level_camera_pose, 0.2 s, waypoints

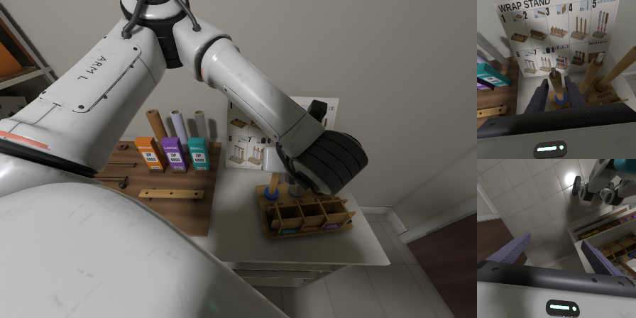R 474 214 -75, 0 100 0, -83 0 56, 128. L 118 321 317, 4 70 71, 100 0 -6, 41. Base. Head 34 45. Camera 526, 0 71 71, 100 0 0
R619554231500600500417500556128 L530580329504570571600500494041 B500500500 E500500

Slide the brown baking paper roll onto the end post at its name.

L529575324504570571600500494041
